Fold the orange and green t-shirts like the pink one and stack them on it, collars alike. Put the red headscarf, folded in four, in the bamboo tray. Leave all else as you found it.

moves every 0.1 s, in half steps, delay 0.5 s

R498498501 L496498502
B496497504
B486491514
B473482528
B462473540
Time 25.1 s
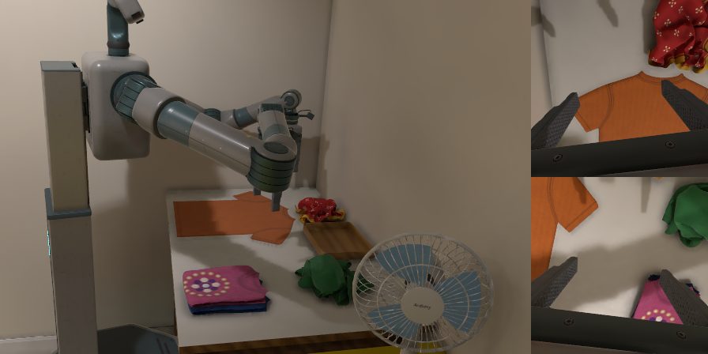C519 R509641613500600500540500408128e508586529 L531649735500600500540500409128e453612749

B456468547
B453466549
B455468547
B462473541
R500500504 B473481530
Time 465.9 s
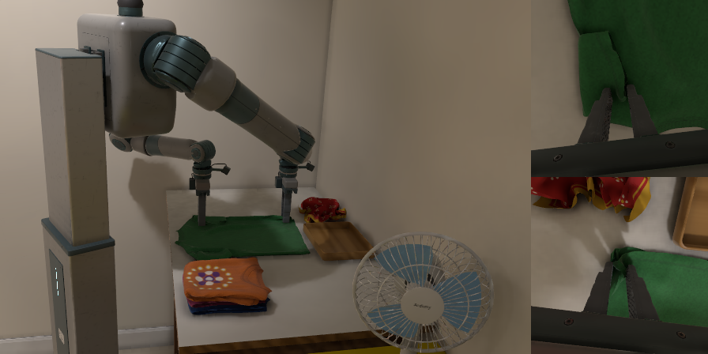C519 R530687686500600500516500401021e526591605 L454687672500600500516500401021e378619710

L499498498500500500503
hold
hold
L499498498500500500497
hold
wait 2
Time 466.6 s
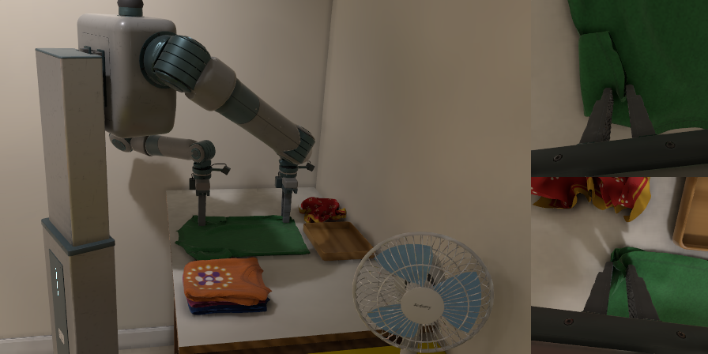C519 R530687686500600500516500401021e526591605 L454687672500600500516500401024e378619710

R498498496500500500492 L499498498500500500494
hold
R500498496
R501498497500500500503
R501498497500500500497 L499500498500500500495
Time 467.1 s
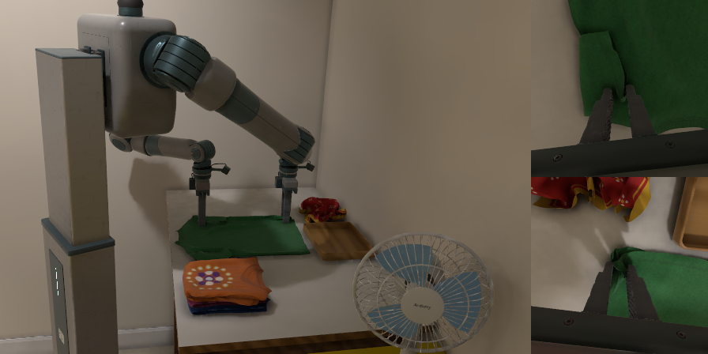C519 R530687686500600500516500401021e526591605 L454687672500600500516500401021e378619710

hold
hold
hold
R498498496500500500497 L501498497500500500497
R498498496500500500497 L501498497500500500497
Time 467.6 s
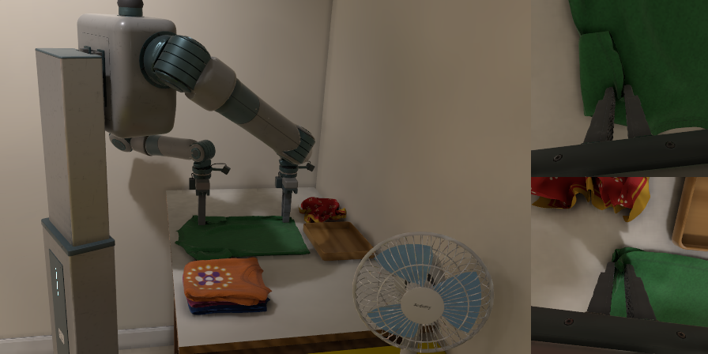C519 R530687686500600500516500401015e526591605 L454687672500600500516500401010e378619710

L501498497500500500503
L499498498
R499498498500500500497 L499498498500500500497
hold
hold
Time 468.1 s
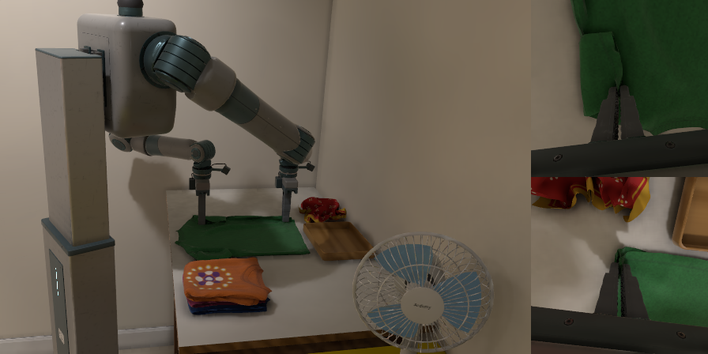C519 R530687686500600500516500401006e526591605 L454687672500600500516500401005e378619710

L499498498500500500504
L499498498500500500495
hold
hold
hold
hold
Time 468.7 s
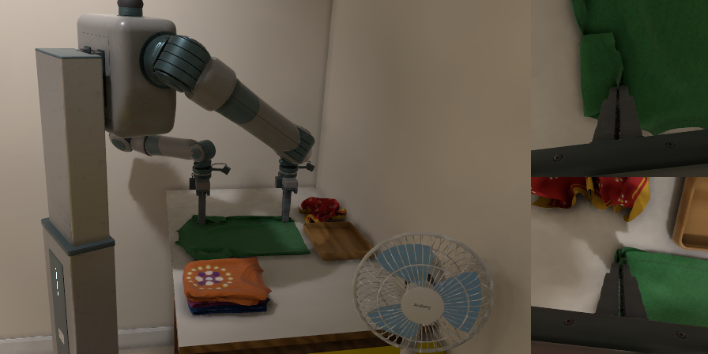C519 R530687686500600500516500401004e526591605 L454687672500600499516499401002e378619710

hold
R500496496
R500494496 L500494496
R501490493 L501486493
R500486491 L503476488
R500480487 L504468485
R501476482 L507460481
R502470479 L508452479
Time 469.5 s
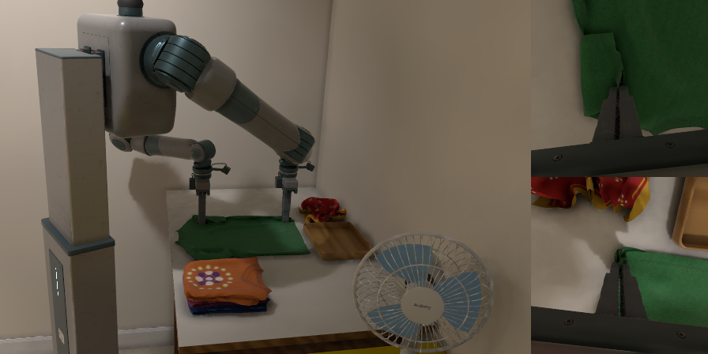C519 R530687685500600500516500401004e526591605 L454687672500600499516499401002e378619710

R503468477 L511444475
R502470481 L508450479
L505468487
R499492494 L501488493501500502500
hold
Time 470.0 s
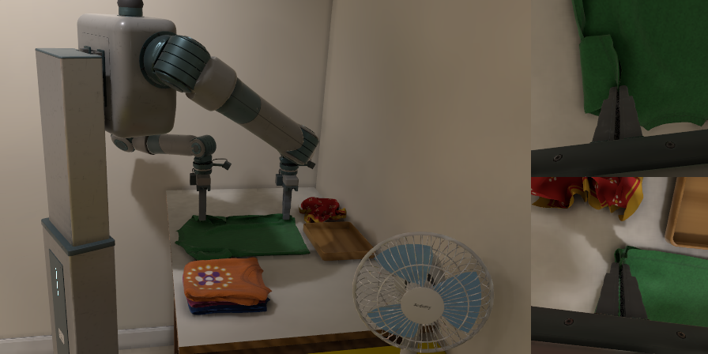C519 R531683683500600500516500401004e530590601 L455680669501600499517499401002e381619710

hold
hold
hold
R499494489504500500500 L503490483504500500500
R502492481510500502500e522498466 L509482467506500499500
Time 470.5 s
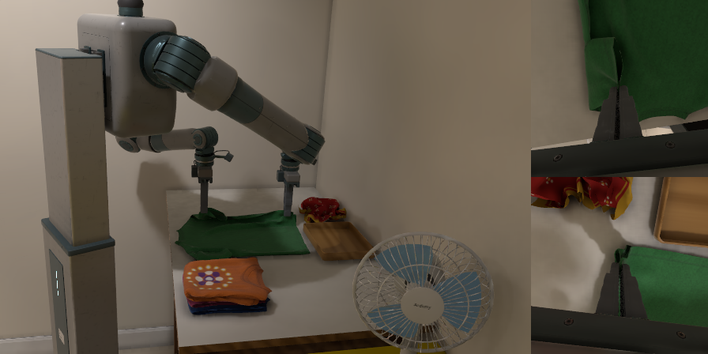C519 R531679681500600500516500401004e533589599 L457674666500600500516500401002e385619709

R504492474512500503500 L514478454509500500500e554506484
R505492472512500503500 L516482453510500502500e566496494
R504496474510500502500 L515486456510500502500e571488501
R503496477510500502500 L512492459508500503500e569488502
R502498479512500501500 L510494460507500501500e566486501
R502496479512500503500 L510496460507500501500e567486498
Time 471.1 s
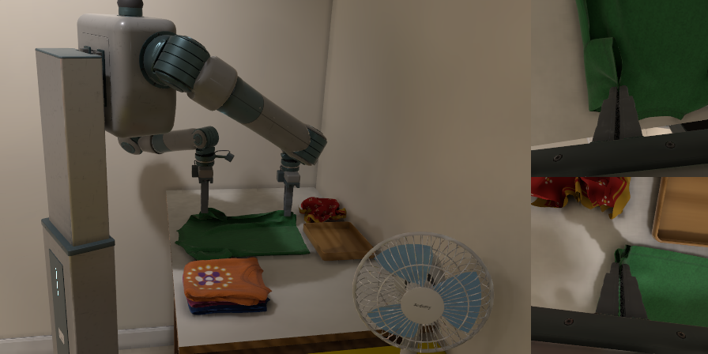C519 R531678679500600504516504401004e536589593 L458672662500600502516502401002e389621707

R503498477512500503500 L509498463508500503500e566484496
R502500479512500503500 L511504462510500502500e567484494
R502504479514500502500 L510510465510500502500e566482490
R501508482514500502500 L510516465510500502500e565482488
R501510482514500502500 L509520467510500502500e562482487
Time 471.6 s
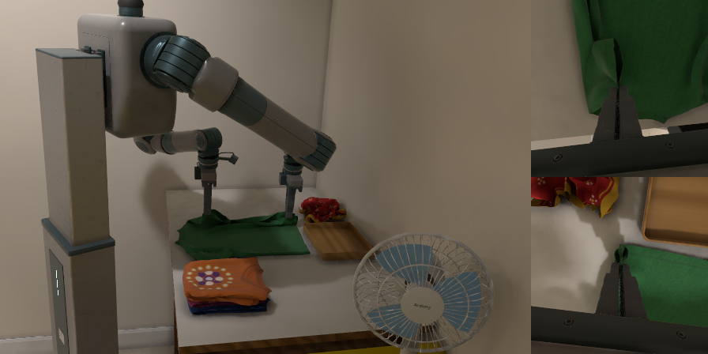C519 R532678674498599512516512402004e540590583 L461670653499600509517509402002e404618706

R501512482514500502500 L508526470510500502500e561484483
R499514483514500502500 L508532470510500502500e558484482
R500516485514500502500 L508536470510500502500e556484479
R500520485514500502500 L506540471509500500500e555484477
R500520487513500500500 L505540473509500500500e551486477
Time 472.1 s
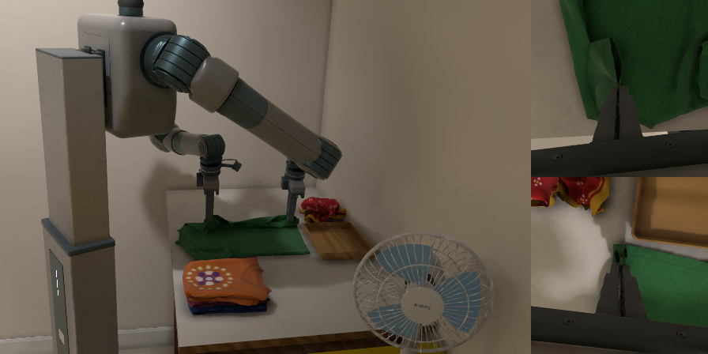C519 R533679670496597522516522404004e541592572 L464673646497599517516517403002e418615704

R498512490 L503528483e535490484
R498506495504500500500
hold
L498500501
hold
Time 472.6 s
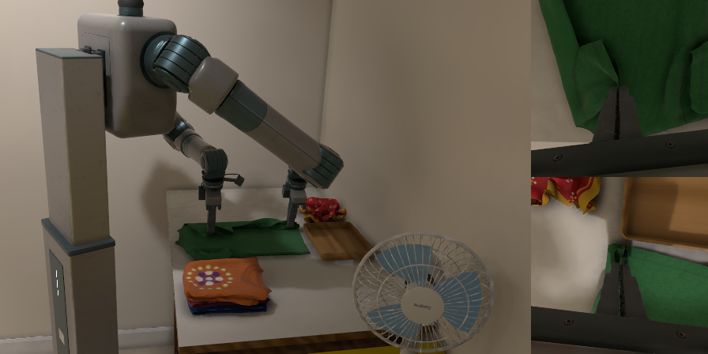C519 R534683666494595532515532407004e541596563 L466681639496597525516525404002e431612698

hold
hold
hold
R496498502
hold
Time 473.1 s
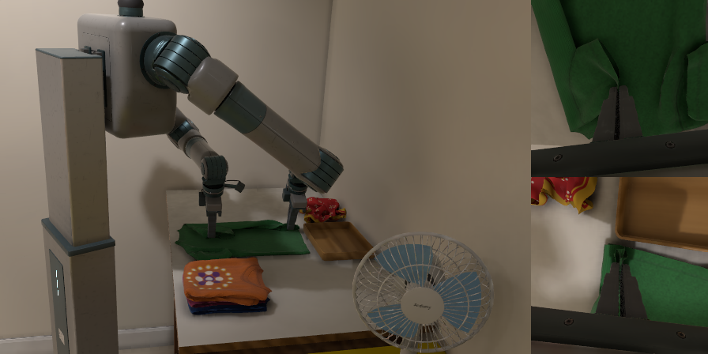C519 R534684666494594534515534407004e541597561 L466683638496597525516526405002e433611697

hold
hold
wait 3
R495486518
R492474535497500499500 L496498502
R489468549 L497498503
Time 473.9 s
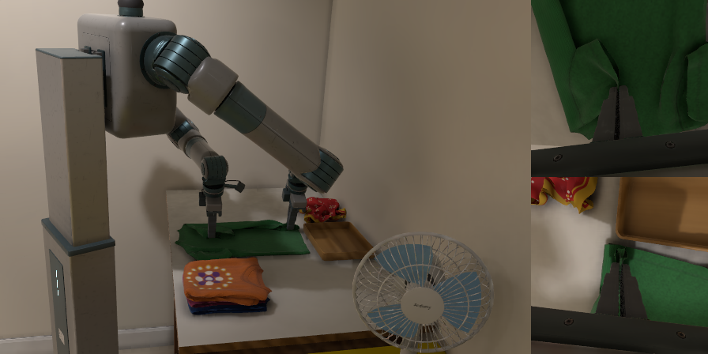C519 R533684666494594534515534407004e541597562 L466683638496597525516526405002e433611697

R489470549495500498500
R490478542 L497498503
R491484537 L497498503
R493494534502500499500
R493502532507500501500
R495506527510500502500 L498498501
R495510518512500501500
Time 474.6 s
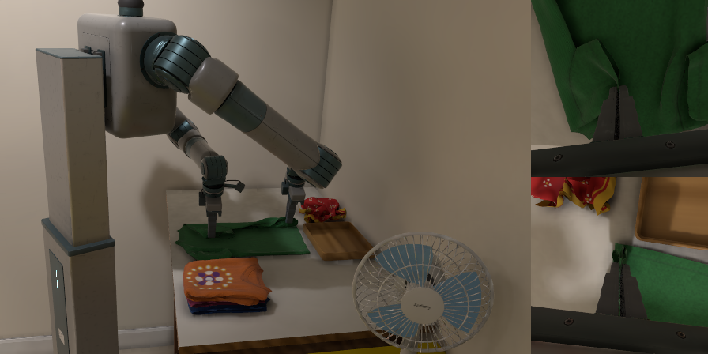C519 R532680673495595532515533407004e540595569 L466683639496597525516526405002e433611698

R498512505518500501500
R499514494521500502500
R502516479526500504500
R503514472526500504500
R504512470526500504500
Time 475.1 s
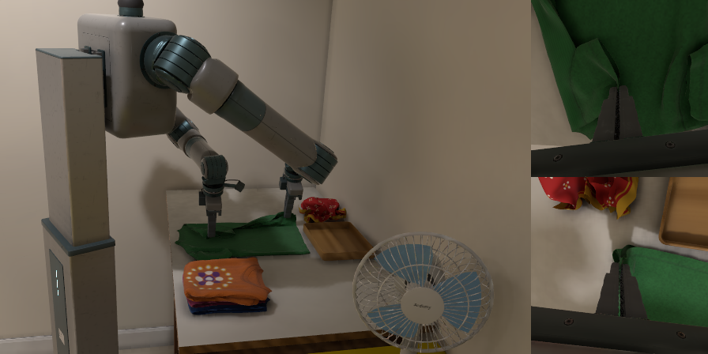C519 R531680681494594534515535407004e538596575 L466683639496597525516526405002e432611698

R503508472524500504510e499512439 L497498499500500500510
R502504479517500503504 L497498499500500500505
R500500485
R499494492 L499498498
R499494492500500500511 L500498496500500500511
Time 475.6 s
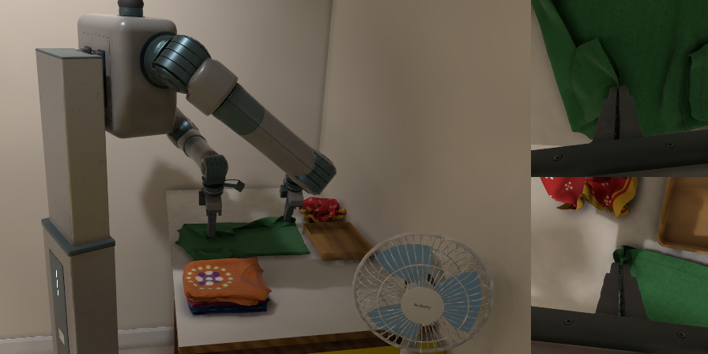C519 R531683678492587549514550414004e537601562 L466683639496597525516526405002e432611698

R499492492 L499496492
R499490492500500500512 L499496489500500500512
R500488491 L499494489
R500486491497500499500 L499494489
R500484487490500498500 L498490486495500498500
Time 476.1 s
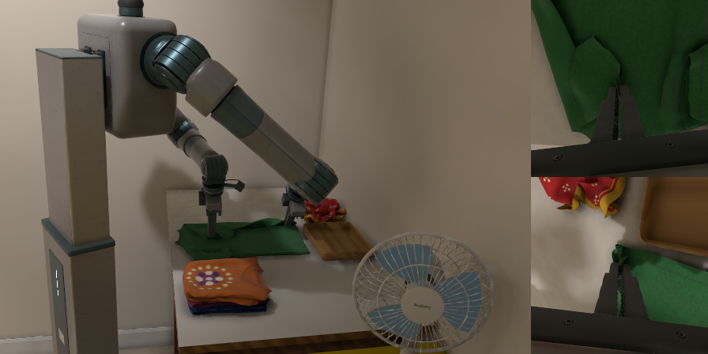C519 R532684674491582557513558419006e537602555 L466683639496597525516526405005e433611698

R501480482481500498500 L499484483490500498504
R501474478474500496500 L497476479486500498500
R500470471472500495503 L497470475483500497500
R500464467472500495500 L495464469481500498500
R500458461472500495500 L493458466481500498504
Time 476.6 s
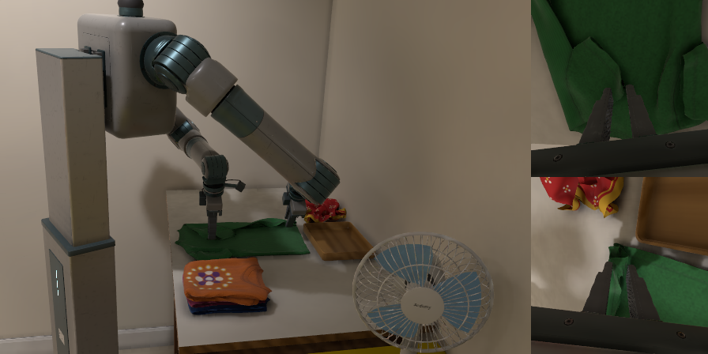C519 R532682672491582556513557419022e538601553 L466682637496597525516525405021e434612696

R501454458472500495500 L492452462483500497500
R501454458472500495500 L493452461485500496500
R499468470479500497500 L494464472490500498500
R500482485
L497494497498500501500
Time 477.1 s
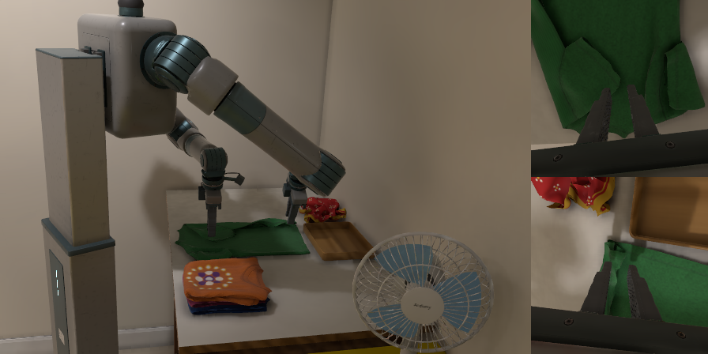C519 R533676667493591540515541410025e543594557 L466677632498599514516514402029e432611699

hold
hold
hold
hold
hold
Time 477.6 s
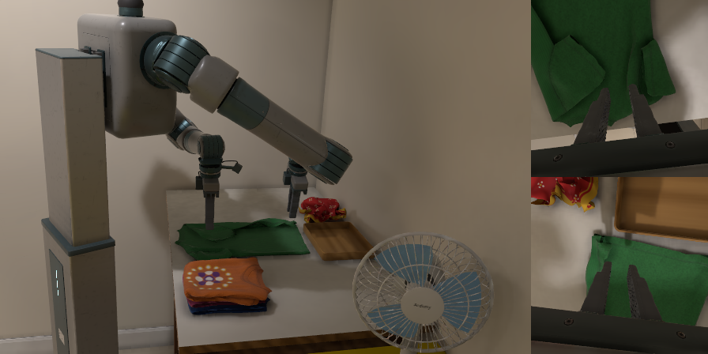C519 R534669660496597526515526405025e546590560 L465669626499600506516506402029e432611698

hold
R497498499 L496500502
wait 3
R505504473496500500500e507492490 L493502485497500499503e505498496
R513510446488500499500 L490506474497500499504
R518514424484500499500 L485508463
R518516419483500497500 L484510461497500499500
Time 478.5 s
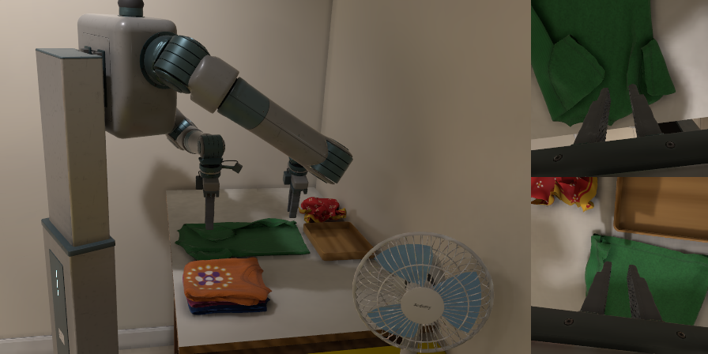C519 R534669660496597525515526405025e546590560 L465669626499600505516505402029e431611699

R517516417483500497500 L484510461
R516516420483500497503 L485510463496500500504
R518514419481500498500 L483510464496500500500
R519514421481500498500e507486473 L483510464496500500500
R521514420481500498500e507484473 L484510461
